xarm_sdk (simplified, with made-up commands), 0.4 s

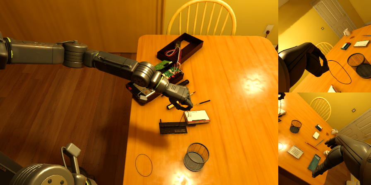R 540 -134 341, 0 0 -100, 100 0 0, 81, tips 13 -10 103, 18 89 104, 3 90 105, -11 90 102, -24 88 86. L 722 201 227, 46 -17 -87, -82 30 -49, 0, tips 14 -34 91, 16 -43 92, 5 -37 54, -8 -35 48, -18 -34 44. Camera 592 -207 808, -6 64 -77, 100 6 -2
right.set_servo_cartesian([540.4, -134.2, 340.6, -179.9, 0.1, 89.9])
right.set_gripper_position(850)
right.move_thumb(12.5, -10.4, 103.3)
right.move_index(17.8, 89.0, 104.3)
right.move_middle(3.3, 89.6, 105.3)
right.move_ring(-10.6, 89.9, 102.2)
right.move_little(-23.7, 87.8, 85.8)
left.set_servo_cartesian([722.5, 201.3, 227.2, -150.6, -0.1, -110.6])
left.set_gripper_position(0)
left.move_thumb(14.2, -34.2, 90.8)
left.move_index(16.0, -42.6, 91.8)
left.move_middle(5.1, -37.4, 53.9)
left.move_ring(-8.1, -35.4, 48.2)
left.move_little(-18.2, -34.4, 43.8)

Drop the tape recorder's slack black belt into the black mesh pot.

right.set_servo_cartesian([540.4, -134.7, 340.5, -180.0, 0.1, 89.9])
left.set_servo_cartesian([765.2, 115.9, 225.8, -149.8, 0.0, -109.7])
left.move_thumb(15.1, -39.9, 87.7)
left.move_index(16.8, -37.2, 88.4)
left.move_middle(5.1, -37.5, 53.8)
left.move_ring(-8.2, -34.8, 48.8)
left.move_little(-17.7, -33.7, 44.5)
